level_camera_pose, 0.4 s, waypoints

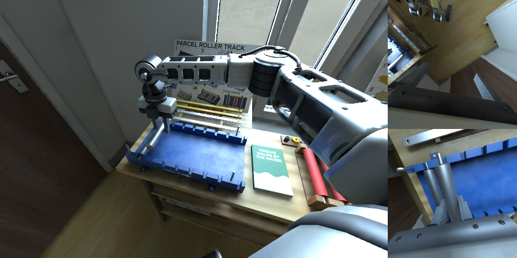R -113 354 377, 0 100 0, 96 0 -29, 27. L -428 109 84, 0 100 0, -92 0 -39, 110. Base. Head -23 44. Camera 449, 0 69 72, 100 0 0
R472589344500600500596500471027 L393527271500600500408500461110 B500500500 E500500

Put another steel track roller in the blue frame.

R472591344500600500596500471000
